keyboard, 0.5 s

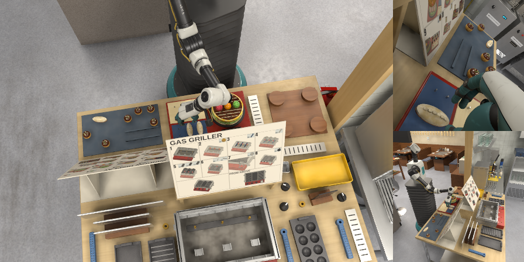R -70 1463 629, 1 100 1, -100 1 -9, 33, tips 15 23 125, 24 71 125, 6 71 125, -10 40 65, -22 39 59. Base. Camera 1538, -2 93 37, 100 2 0

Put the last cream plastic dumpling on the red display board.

> w1
